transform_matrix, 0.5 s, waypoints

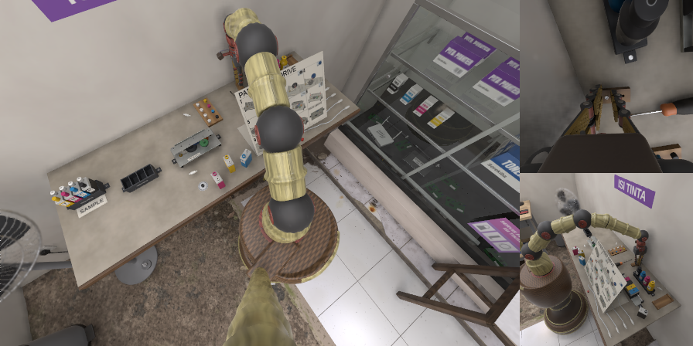R 693 -425 884, 3 -2 -100, -90 42 -4, 17. Base. Camera 11 127 1650, 27 -28 -92, -73 -69 -1
matrix: -0.425 -0.905 0.034 0.693 -0.905 0.424 -0.018 -0.425 0.001 -0.038 -0.999 0.884; gripper: 0.017
base: 0.000 0.000 0.000

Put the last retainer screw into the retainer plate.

matrix: -0.424 -0.905 0.033 0.692 -0.905 0.424 -0.017 -0.425 0.002 -0.037 -0.999 0.882; gripper: 0.000
